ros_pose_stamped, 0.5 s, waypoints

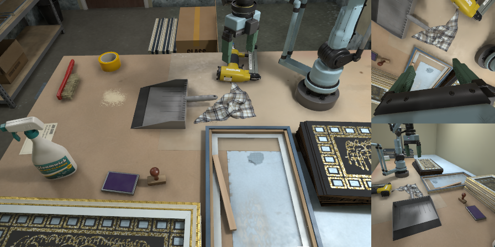R 319 -174 293, 6 4 -100, -99 9 -6, 94. Camera 904 262 776, -41 -52 -75, -74 67 -5
pose: {position: {x: 0.3186, y: -0.1741, z: 0.2930}, orientation: {x: -0.675, y: 0.737, z: -0.006, w: 0.034}}
gripper: {position: 0.0940}

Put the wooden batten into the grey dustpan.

pose: {position: {x: 0.4073, y: -0.1072, z: 0.2297}, orientation: {x: -0.239, y: 0.960, z: 0.072, w: 0.126}}
gripper: {position: 0.0378}
